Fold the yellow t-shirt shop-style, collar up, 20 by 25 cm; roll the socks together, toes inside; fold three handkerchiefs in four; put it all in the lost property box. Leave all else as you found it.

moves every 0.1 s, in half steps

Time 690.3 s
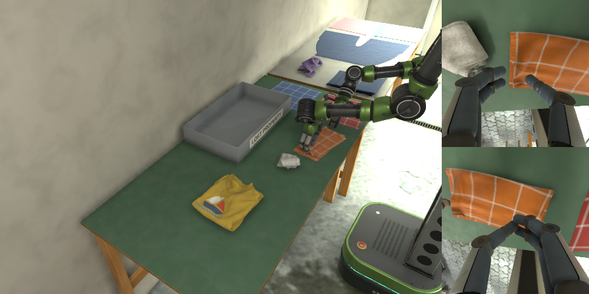C538 R618732579480598493548516586000t500496645i512505646m488504647e719656585 L585736548499600503570499571032t500525645i512476646m488476646e649655502

R484526500471518510500i500500499 L504506514
R484532498471520510500t500501499i500500499 L502508514498500498500
R485538496471520510500t500502499 L502508514
R485542496471520510500i500499500 L502508514498502498500
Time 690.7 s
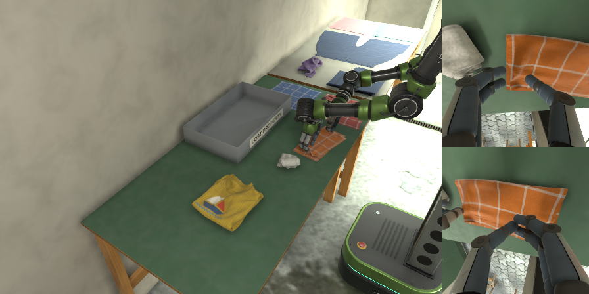C538 R614737579473594477557535575000t500496645i512506646m488504647e716656587 L585738550500600501571499571032t500525645i512476646m488476646e647655503

R485544496471518510500 L504506514
R487544496473518510500 L504506512498502500500
R492532497481514509500 L503504510
hold
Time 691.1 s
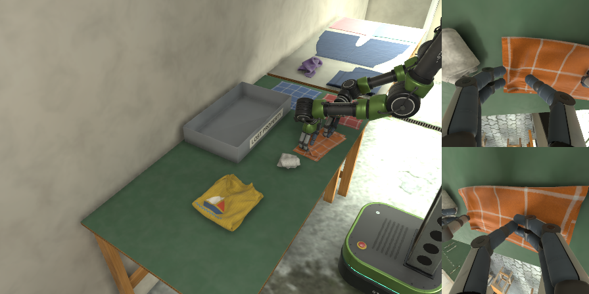C538 R612744578466588466561548563000t500496645i512506646m488504647e710654589 L585739552500600500571500570032t500525645i512476646m488476646e646654504

R500504500496502502500
hold
hold
hold
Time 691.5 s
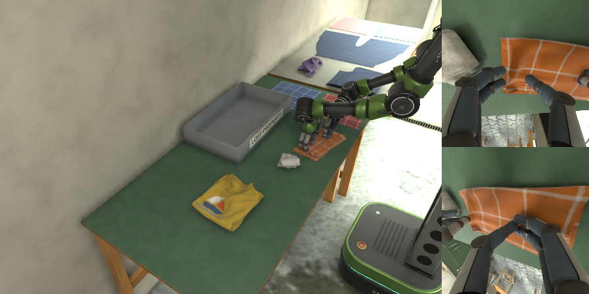C538 R611744578464587465561550561000t500496645i512506646m488504647e710654589 L585739552500600500571500570032t500525645i512476646m488476646e646654504

R502500500 L500508498
L499518496
R502502500 L499528496
L501530496
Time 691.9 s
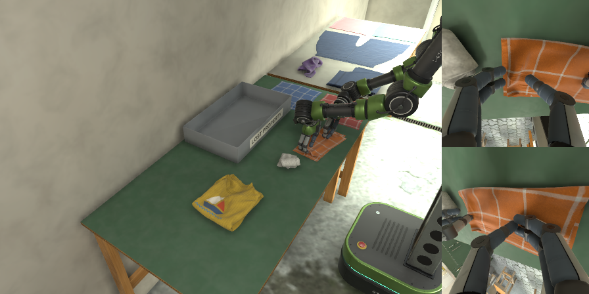C538 R611745578464587465561550561000t500496645i512506646m488504647e709654589 L585742552500600500571500570032t500525645i512476646m488476646e645654505

R502502500 L501530496
R502502500 L501528496
L501520496
L502510498
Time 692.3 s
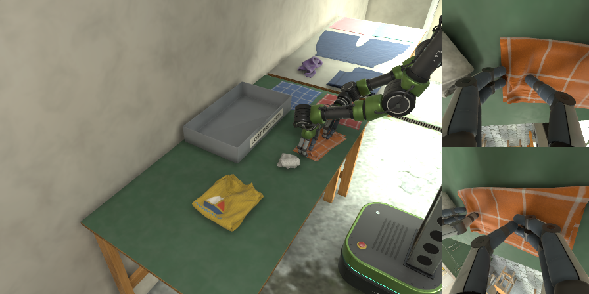C538 R611745578464587465561550561000t500496645i512506646m488504647e709654590 L585746552500600500571500570032t500525645i512477646m488477646e643653506

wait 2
Lm500499501
hold
Lt500496500i500504500m500504500
L504504499
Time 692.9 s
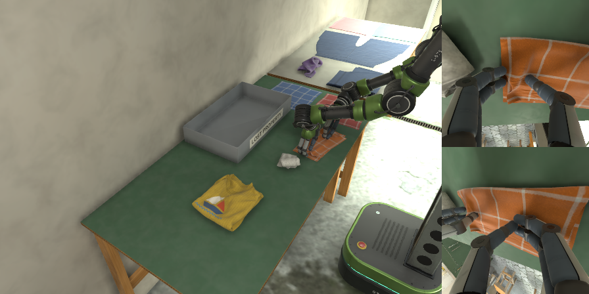C538 R611745578464587465561550561000t500496645i512506646m488504647e709654590 L585746552500600500571500570029t500524645i512478646m488478646e643653506

Li500504500m500505500
Lt500496500i500504500m500504500
L504504499i500504500m500504500
Lt500496500i500504500m500504500
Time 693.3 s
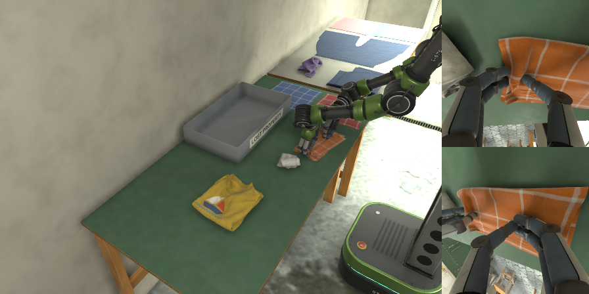C538 R611745578464587465561550561000t500496645i512506646m488504647e709654590 L585746552500600500571500570021t500520645i512482646m488483646e643653506

Li500504501m500504501
Lt500497501i500504501m500504501
Lt500497501i500504501m500504501
Lt500496500i500505500m500505500
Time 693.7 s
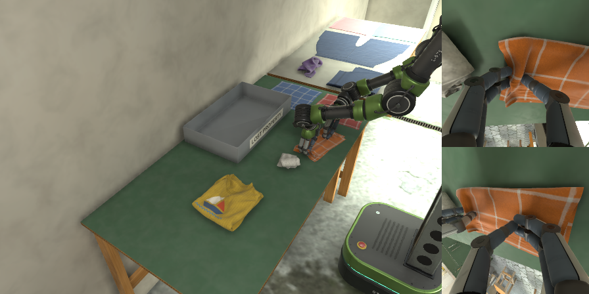C538 R611745578464587465561550561000t500496645i512506646m488504647e709654590 L585746552500600500571500570013t500517645i512487647m488487647e643653506

Lt500495500i500506500m500505500
Lt500495500i500506500m500505500
Li500505500m500505500
Lt500495500i500506500m500505500
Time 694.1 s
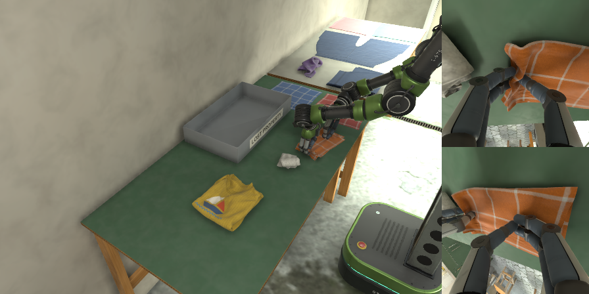C538 R611745578464587465561550561000t500496645i512506646m488504647e709654590 L585746552500600500571500570003t500513645i512493647m488493647e643653506

Rt500508497i500496498m500494497 Lt500495500i500506500m500505500
Rt500512495i500492497m500491496 Lt500495500i500506500m500505500
Rt500513494i500492496m500490495 Lt500501500m500506500
Lt500496498i500504498m500504498
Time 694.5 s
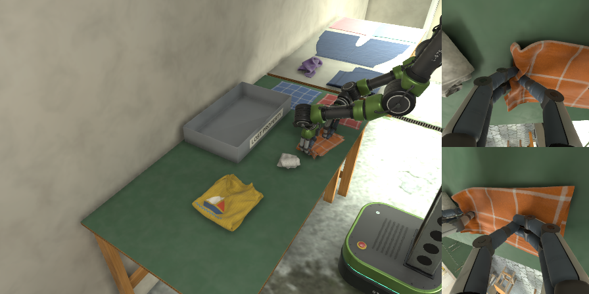C538 R611745578464587465561550561000t500499644i512505645m488504646e709654590 L585746552500600500571500570000t500512646i512496648m488496647e643653506

Lt500490496i500508496m500508496
Rt500504498i500497499m500494498 Lt500485494i500511495m500509495
Rt500499500i500500501m500498499 Lt500485493i500511494m500510495
Rt500498500i500501501m500499500 L506504501t500485494
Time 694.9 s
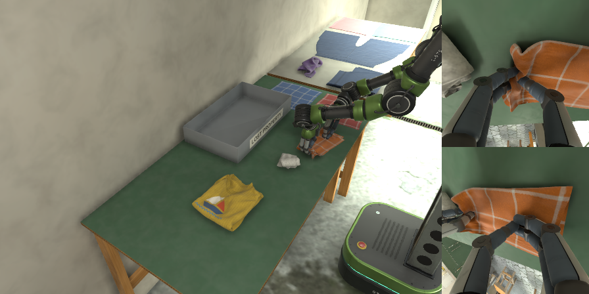C538 R611745578464587465561550561000t500497645i512506646m488504646e709654590 L585746552500600500571500570000t500510645i512497647m488497646e643653506

L508504503i500511495
L511504505t500486494
Rt500503499i500499499m500498499 L511504505
Rt500507497i500496498m500495497 L513504504
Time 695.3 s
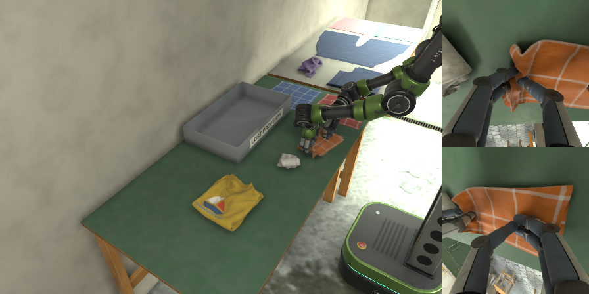C538 R611745578464587465561550561000t500496644i512505646m488504647e709654590 L585746553500600500571500570000t500510645i512496647m488496647e643653506

Rt500512495i500492497m500491496 L513504504
Rt500512494i500492496m500490495 L513504506
Rt500511495 L511504507
Rm500491496 L511504507
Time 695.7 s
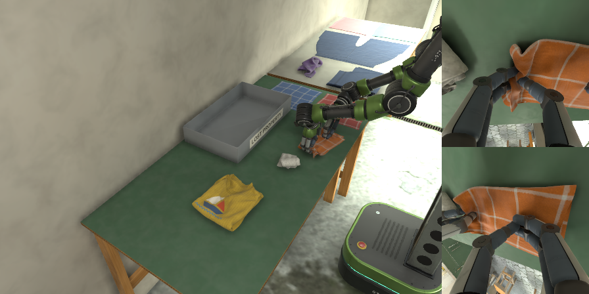C538 R611745578464587465561550561000t500499644i512504645m488503646e709654590 L586746553500600500571500570000t500509645i512496647m488496647e644654506

L511504505
Rt500501499i500499500m500496499
Rt500498501i500501501m500499500 L508504503
Rt500501500i500501500
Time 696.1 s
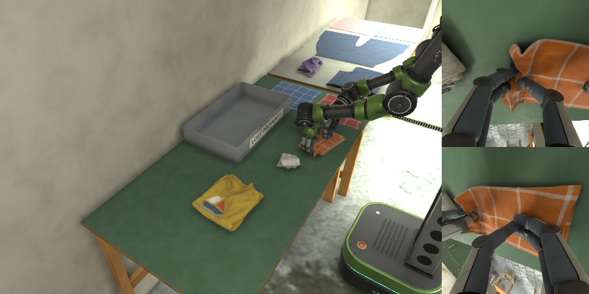C538 R611745578464587465561550561000t500497645i512506646m488504647e709654590 L587746554500600500571500570000t500509645i512496647m488496647e644654506

Rt500506497i500496498m500494497
Rt500511494i500492496m500491495
Rt500511494m500490495
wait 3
Rt500504498i500496499m500494498
Rt500498501i500501501m500499500
L506494501
Rt500501500i500500499 L508482501
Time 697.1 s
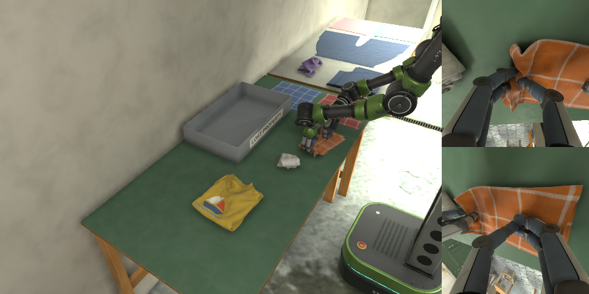C538 R611745578464587465561550561000t500497644i512506646m488504647e709654590 L587746554500600500571500570000t500510645i512496647m488496647e645654506

Rt500505498i500497498m500495498 L509470505
Rt500511495i500493497m500491496 L511462507
Rt500511494i500492496m500490495 L513458508
L513458510498500502500
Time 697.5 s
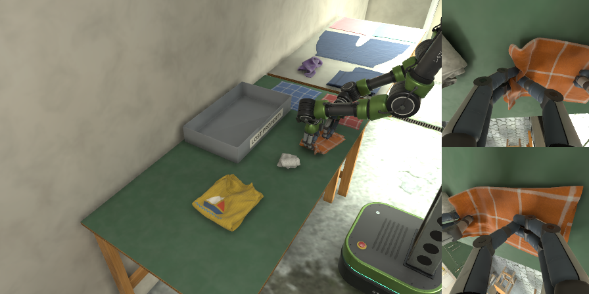C538 R611745578464587465561550561000t500499644i512505646m488504647e709654590 L588742555500600500571500570000t500509645i512497647m488496647e648655505

L516458512496500502500
L518460516495500505500
Rt500504498i500496499m500494498 L520460518495500505500
Rt500498500i500500501m500499499 L521462519
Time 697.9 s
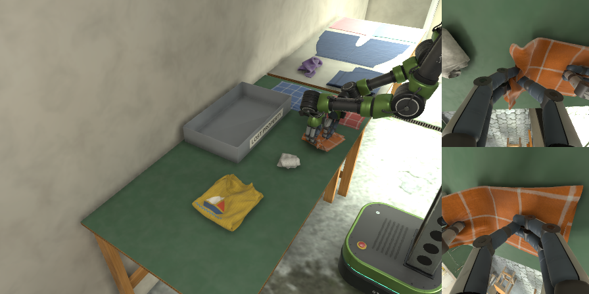C538 R611745578464587465561550561000t500499644i512505645m488503646e709654590 L591735558498600498571503570000t500509645i512497647m488496647e651655504

Rt500497501i500501501m500500499 L518472514496500502500
Ri500501500m500500499
Rt500503499i500499499m500498499
Rt500508496i500495497m500494497 L502498502
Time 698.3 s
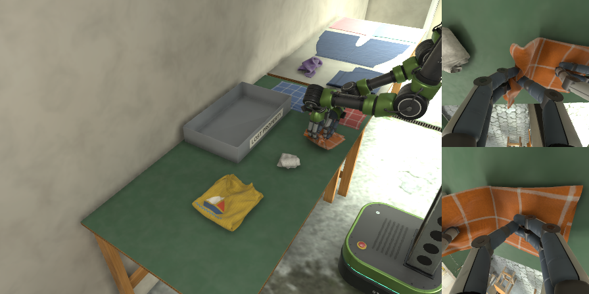C538 R611745578464587465561550561000t500497644i512506646m488504646e709654590 L593731559497600496571505570000t500509645i512497647m488496647e653656503

Rt500511494i500492496m500491496
Rt500510495
R504498499498500502500t500510496m500490496 L506494503500500502500
R504498499493500507500t500505497i500494498m500493497 L514488512497500504500
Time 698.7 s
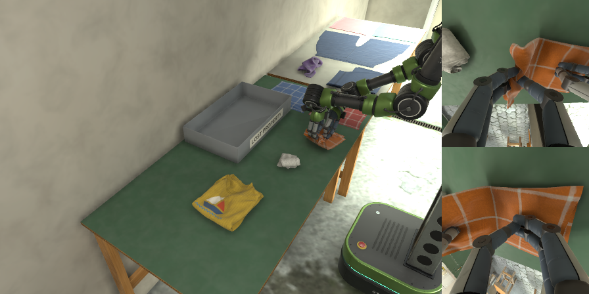C538 R611745578464586465561550561000t500500643i512505645m488503646e709654590 L593731560496600496571505570000t500509645i512497647m488496647e653656503

R506498501489500509500t500499500i500499500m500498499 L523482519495500507500
R506494503488500514500t500497501i500501501m500499500 L527480525493500509500
R505492507486500514500t500498500i500501500 L530482526491500509500
R507490507486500516500m500499500 L530486526491500509500
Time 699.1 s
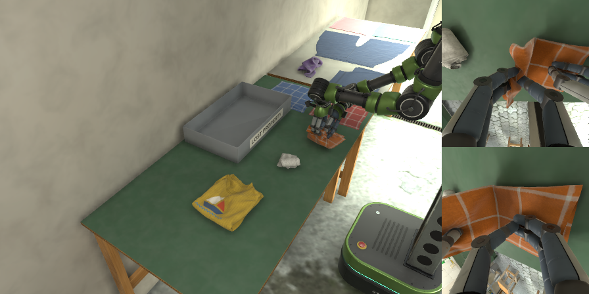C538 R612745578458581459557559557000t500497644i512506646m488504646e708654591 L597728564492599492571511570000t500509645i512497647m488496647e656656503

R509488511488500514500 L527490525491500509500
R516484516m500500499 L527494525491500509500
R523478523 L527498523489500511500
R533472534t500499500 L527500523489500511500
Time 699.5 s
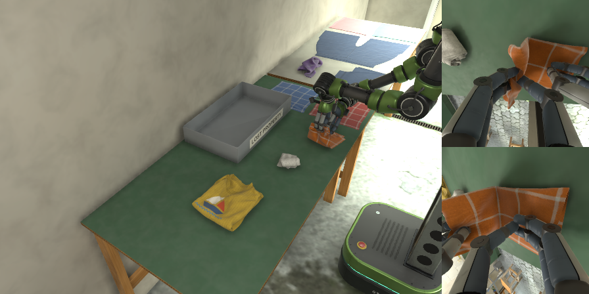C538 R614742581454577456554564555000t500497643i512506646m488504646e710654592 L601727567487598487570518569000t500509645i512497647m488496647e658656503

R540466543498500500500 L527502523487500512500
R547462552 L525502523489500511500
R550460558i500499500 L525502523489500511500
R552462562 L523504521489500511500
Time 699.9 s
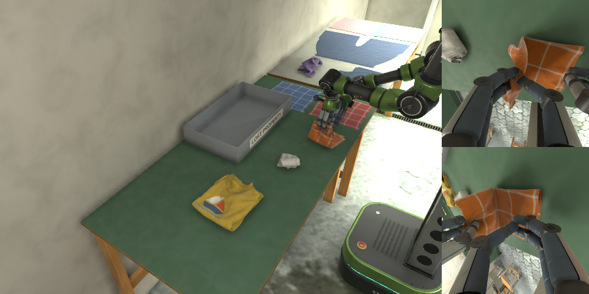C538 R621736590454576455554564554000t500496643i512505646m488504646e718656590 L605728571480596480568528567000t500509645i512497647m488496647e659656504

R551464564504498498500 L523504521488500514500
R551466564511492494500 L523506521486500514500
R547466565519486493500 L525508523486500514500
R549468566523480491500 L523512523486500514500
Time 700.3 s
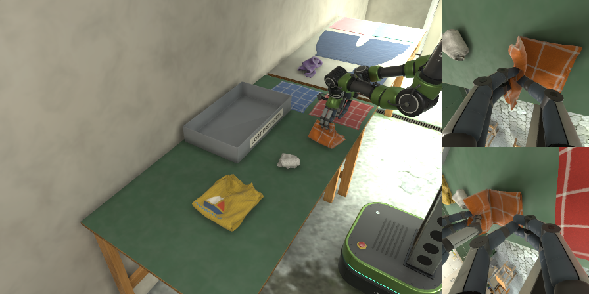C538 R629731600458580458553560560000t500496643i512505646m488504646e724657589 L608729575473592473566539565000t500509645i512497647m488496647e659656507

R547470570525480491500 L525516521486500516500
R548472572525478489500 L523518521486500516500
R545474571525480489500 L523520519484500516500
R543478569525480489500 L521520519484500516500
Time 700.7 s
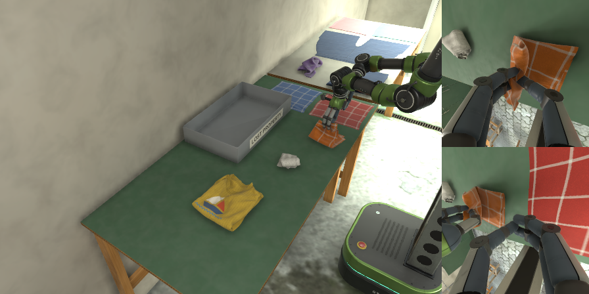C538 R637726612467588465548547574000t500496643i512505646m488504646e725657590 L612732578464587465562550561000t500509645i512497647m488496647e659655511

R541484565525480491500 L520520518486500514500
R538490562523480493500 L520518516488500514500
R534494558521482493500m500501500 L518518514491500511500
R529496555521484493500 L518518512491500509500
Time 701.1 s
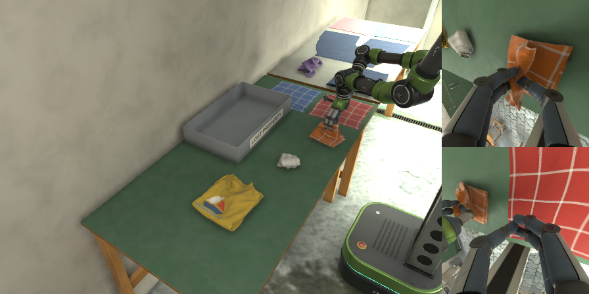C538 R644725623474593474542535584000t500496643i512505646m488504646e724656592 L614735581458581459558559557000t500509645i512497647m488496647e658654516

R525496555521484493500 L516518512491500509500
R521496554521484493500 L516520512491500509500
R519496554520482495500 L514520512491500509500
R517498552519484493500 L513522510491500509500
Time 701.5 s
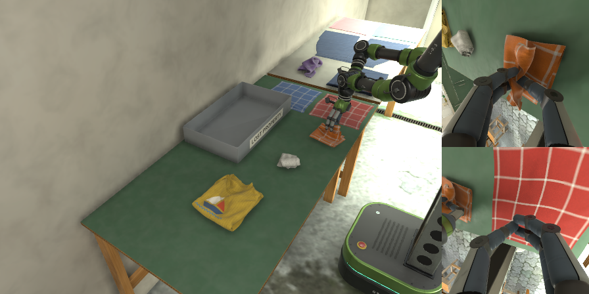C538 R647725631479596481536526590000t500496643i512505646m488504646e722656595 L617738582454577455555564554000t500509645i512497647m488496647e658653521

R515498551520484495500 L511522509491500509500
R510498549521484493500 L511522507491500509500
R507498539518486496500 L509518507493500509500
R505498524512490496500
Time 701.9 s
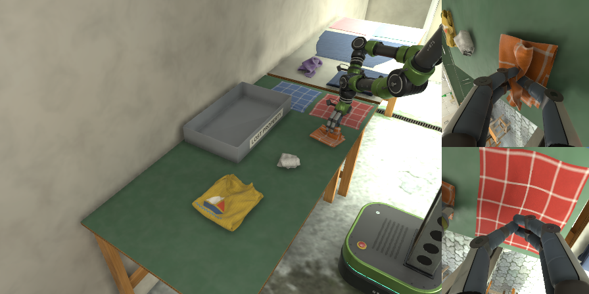C538 R649725639483598490528515595000t500496643i512505646m488504646e720655598 L618742584450572451551570550000t500509645i512497647m488496647e658651528

R501498510
hold
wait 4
R499498496 L499500496
L499500494
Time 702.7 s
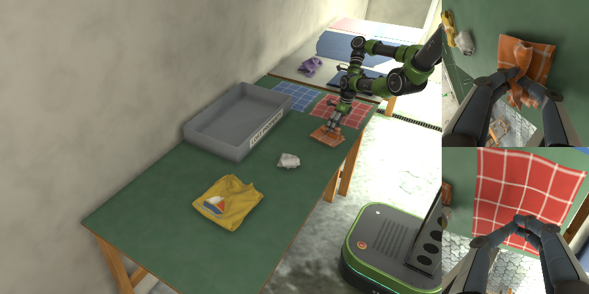C538 R649725641484598492526512596000t500496643i512505646m488504646e719655599 L618742584450571451550571550000t500509645i512497647m488496647e658650529

hold
hold
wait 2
L500498498t500489495i500509496m500508496
L499496496t500500499i500496499m500496499
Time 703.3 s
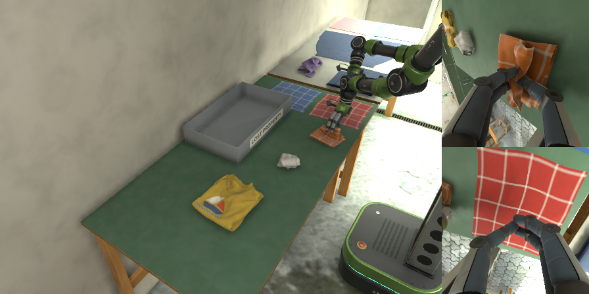C538 R649725641484598492526512596000t500496643i512505646m488504646e719655599 L618742584450571451550571550000t500509645i512497647m488496647e658650528

L498494496t500514500i500481500m500482500
L497494494t500520501i500479500m500478500
L495494495t500520501i500477500m500479500
L497494492t500511500i500487500m500488500
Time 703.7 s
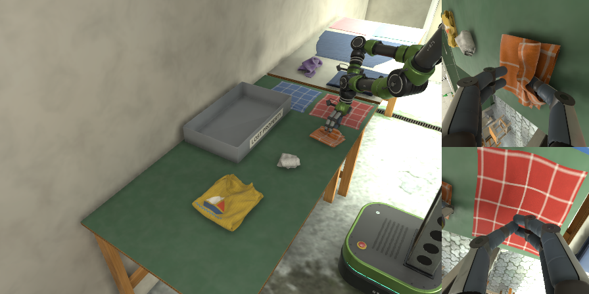C538 R649725641484598492526512596000t500496643i512505646m488504646e719655599 L618742583450571451550570550035t500528646i512476647m488475646e658651528

L497492494t500504500
L497492494i500498500
L495492495
L495492493
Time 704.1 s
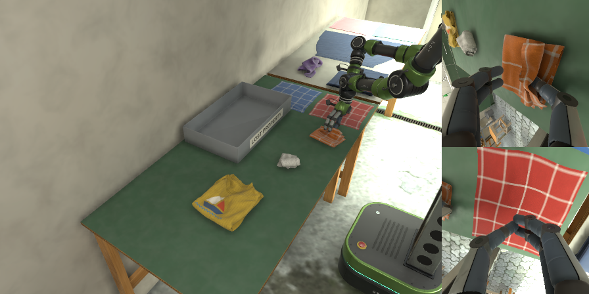C538 R649725641484598492526512596000t500496643i512505646m488504646e719655599 L617740583450571451550570550041t500530646i512472647m488472646e658651526

hold
L497494494
Rm500500501 L497494494
L497492492
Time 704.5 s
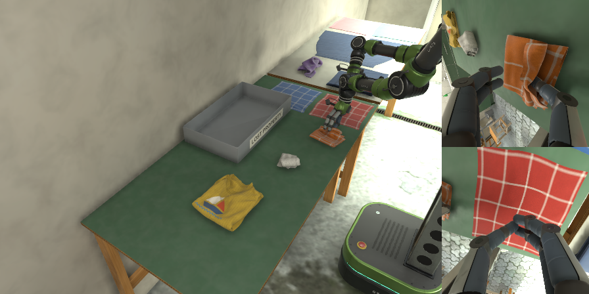C538 R649725641484598492526512596000t500496643i512505646m488504646e719655599 L616740582450571451550570550041t500530646i512472647m488472646e658651525

L497492492
L497494494
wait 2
L500498498
hold
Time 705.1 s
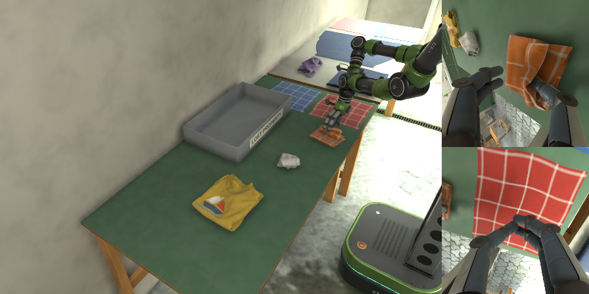C538 R649725641484598492526512596000t500496643i512505646m488504646e719655599 L616739581450571451550570550041t500530646i512472647m488472646e658652524

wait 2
L506498501t500502500i500497500m500497500
L511498507
L516498512t500502500
L518496516
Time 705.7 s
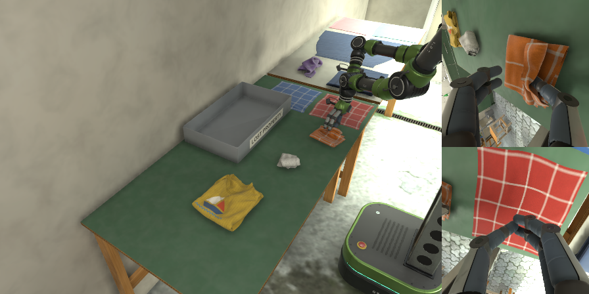C538 R649725641484598492526512596000t500496643i512505646m488504646e719655599 L617739583450571451550571550045t500531646i512469647m488470646e658651525

L520494518t500501500
L523492519
L521490519
L518488516
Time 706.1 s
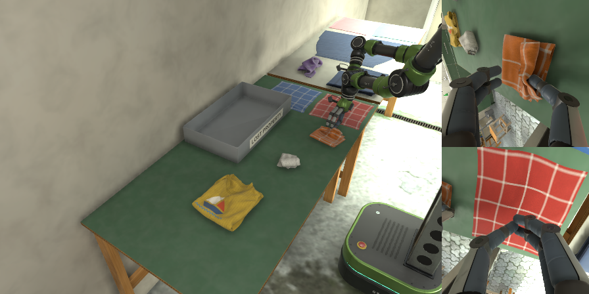C538 R649725641484598492526512596000t500496643i512505646m488504646e719655599 L620738585449571451550571550046t500532646i512469647m488470646e659651528

L511482507508496497500
Rm500500499 L503478496515490494500
L496472486523484493500
L491468481525482493500
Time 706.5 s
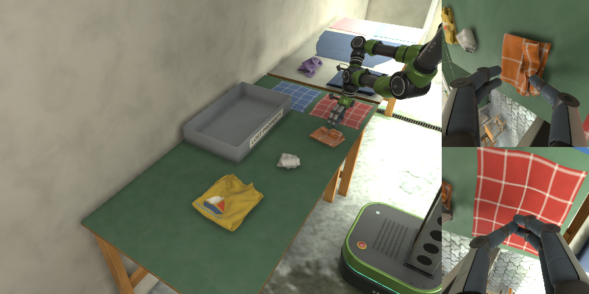C538 R649725641484598492526512596000t500496643i512505646m488504646e719655599 L621735587453575453550566556046t500532646i512469647m488470646e659652524

L487466477526482495500
L484466474526484495500
L484472474525484493500
L487478476525482493500
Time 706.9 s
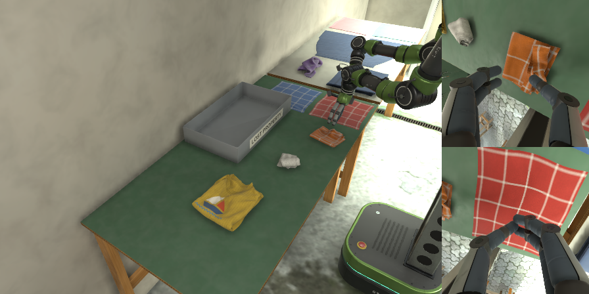C538 R649725641484598492526512596000t500496643i512505646m488504646e719655599 L619730583460583461546555570046t500532646i512469647m488470646e661655513

L487488479523476493500
L488494481521470493500
L486498482521466493500
L486498482521466493500
